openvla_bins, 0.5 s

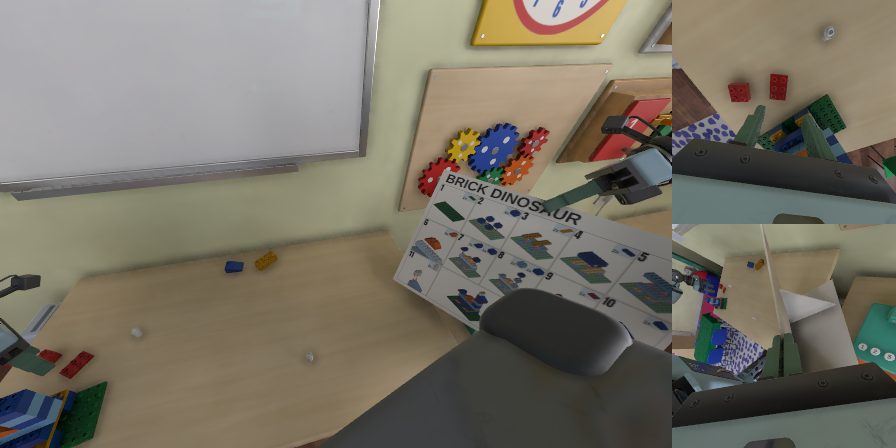R 400 -35 416, -72 46 52, 56 -6 83, 3. L -570 258 424, 1 76 64, 91 26 -33, 51. Base. Camera 563, 0 -76 -65

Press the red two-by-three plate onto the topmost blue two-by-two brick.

128 128 128 128 128 128 0 121 142 151 129 112 115 119 128 128 128
